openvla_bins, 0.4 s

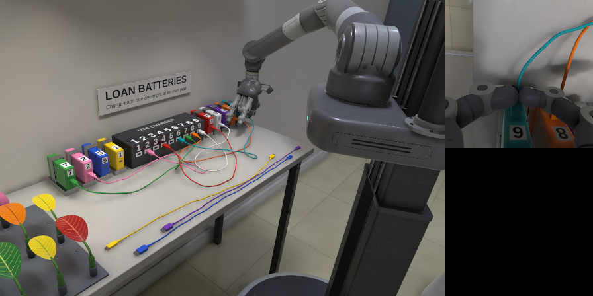R 112 -135 1508, -8 93 36, -59 25 -77, 0, tips 0 -13 156, 30 114 166, 0 10 158, -30 107 170. Base. Camera 608, 8 -89 -46

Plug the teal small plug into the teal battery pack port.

134 113 104 128 124 126 39 128 126 127 128 128 128 128 130 129 128 138 120 128 128 128
